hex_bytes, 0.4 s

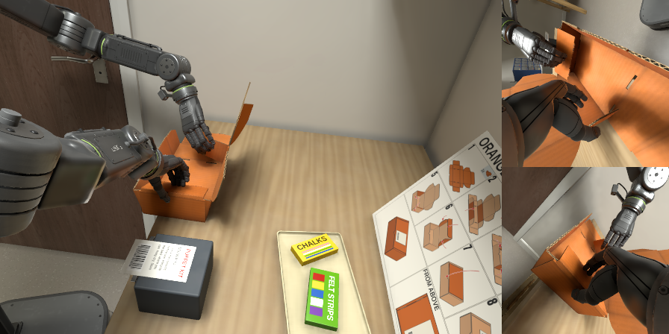R -139 524 590, 27 96 0, 12 -3 99, 39, tips 14 17 105, 16 71 105, 3 67 105, -11 60 103, -23 62 92. L -80 518 787, 59 80 11, 6 -19 98, 50, tips 13 -11 104, 18 -77 105, 3 -70 105, -11 -71 102, -23 -73 92. Base. Camera 1442, 4 60 80, 100 -7 0

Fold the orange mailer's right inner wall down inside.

800800800800800800B2D80080080080080080080080080080080080080080080081883777C85B9BB4E76108097F280080482B8027FF7F4804800800800800800800800800800
